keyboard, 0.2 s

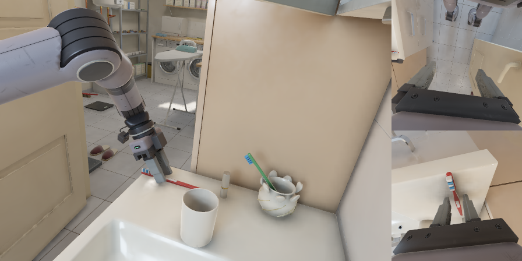R -50 410 598, 47 87 -16, 34 -1 94, 30. L -521 88 640, 0 100 0, -94 0 34, 94. Camera 427, 4 41 91, 100 -10 0

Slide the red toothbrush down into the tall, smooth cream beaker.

R> f1 x30
